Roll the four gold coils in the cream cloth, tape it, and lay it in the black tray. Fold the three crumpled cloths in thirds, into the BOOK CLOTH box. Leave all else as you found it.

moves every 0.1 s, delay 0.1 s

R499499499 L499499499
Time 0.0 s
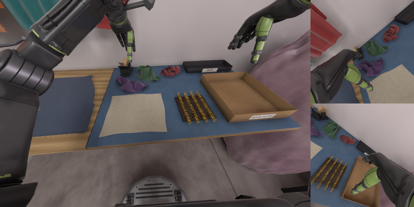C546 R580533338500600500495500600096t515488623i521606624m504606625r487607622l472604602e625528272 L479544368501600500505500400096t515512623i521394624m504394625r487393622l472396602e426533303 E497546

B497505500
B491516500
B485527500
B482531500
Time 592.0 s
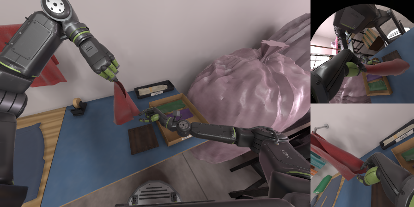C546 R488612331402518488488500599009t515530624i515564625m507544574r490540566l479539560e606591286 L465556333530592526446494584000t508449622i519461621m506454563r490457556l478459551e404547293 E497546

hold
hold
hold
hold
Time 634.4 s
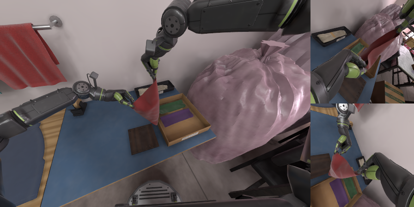C546 R506560348518598509421509560000t511549623i522544624m506545562r490543556l478542551e582502291 L476594338575548454458481411000t515458624i523448626m506449625r490457556l478458551e387567275 E497546

R503505502494517500500 L491482500508508513500
R503505501494517500500 L491479499509508513500
R503505501494517500500 L492479499510508513500
R502505501494517500500 L492479499510508513500
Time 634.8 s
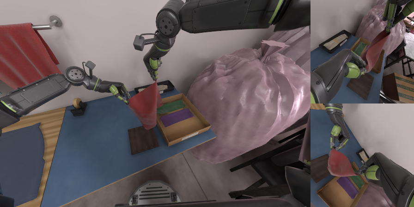C546 R507563349518598495439515577000t511549623i522544624m506545562r490543556l478542551e577500291 L471586338559566454452484414000t515458624i523448626m506449625r490457556l478458551e387559277 E497546

R501505501494516500500 L493479499510509513500
R501506500493516500500 L493479499511509513500
R501506500493516501500e492508509 L494480499511509513500
R501507500493516501500e495512512 L496481498510509512500
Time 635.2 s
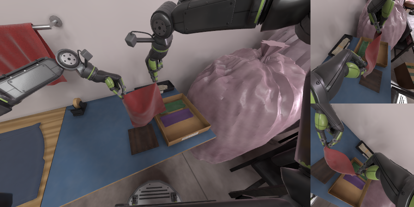C546 R507565349515597481459524588000t511549623i522544624m506545562r490543556l478542551e572500292 L466579338539583460444487418000t515457624i523448626m506449625r490457556l478458551e388552279 E497546

R500508499493516501500e495514513 L498482498510509511500
R499509499492516501500e494516513 L499484499510509510500
R497511499492516501500e494517513 L500485499510510509500
R497512498492516502500 L502486499509510508500
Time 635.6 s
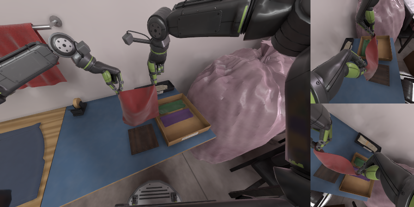C546 R506569349507594467481534592000t511549623i522544623m506545562r490543556l478542551e570505297 L464572339520593470435489425000t515457624i524448626m506449625r490457556l478458551e390546280 E497546

R497512498492516502500 L503486499509510508500
R496513498491516502500e492514510 L503487499510511508500e506488504
R495514497491516502500e493519512 L503486499510511507500t501486495
R495515497491516502500 L503487499510511507500
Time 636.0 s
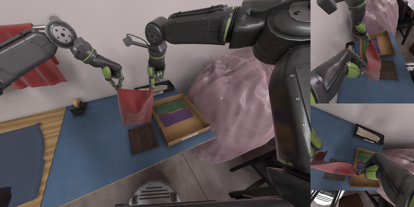C546 R503575348494589455502545589000t511549623i522544623m506545562r490543556l478542551e567510301 L464567339505598481425491434000t515457624i524448626m506449625r490457556l478458551e393541282 E497546

R495516497491516502500 L503488499510512507500
R493516497491516503500 L503488498510512507500
R492517496491516503500 L504489498510512507500
R492517495490516503500 L504489499510513506500
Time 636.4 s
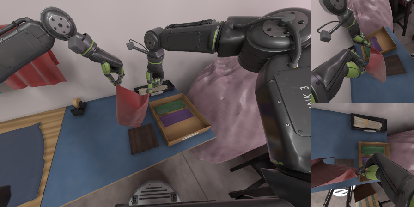C546 R499582347479582446521558579000t511549623i522544623m506545562r490543556l478542551e564517305 L464562340493600497416492447000t515457624i524448626m506449625r490457556l478458551e394538283 E497546

R493516495491515503500 L505489499510513506500
R493516495491514503500 L505490499510513506500
R493515496492513503500 L506491499510512506500
R493514496493512502500e498517506 L506492499509512505500
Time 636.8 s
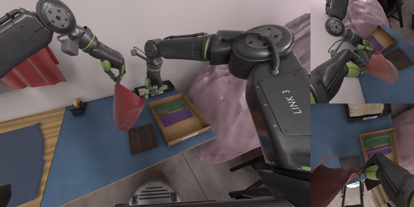C546 R495589345463572442534569564000t511549623i522544623m506545562r490543556l478542551e563523308 L466558340485598514408491463000t515457624i524448626m506449625r490457556l478458551e396536284 E497546

R494511496494510502500e499516506 L505493499508511504500i498509497
R495510496495508502500 L505493499507510504500
R496508496497507501500 L505494499506508503500
R497505497497505501500 L505496499504507503500
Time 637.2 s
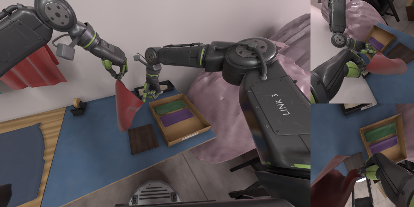C546 R491595344453566442540575552000t511549623i522544623m506545562r490543556l478542551e562529310 L467556341482594528403488477000t515457624i524448626m506449625r490457556l478458551e397535285 E497546

R499503498498503501500 L504497499504507502500
R500502498499502501500 L504497499504506502500
L503497499
hold
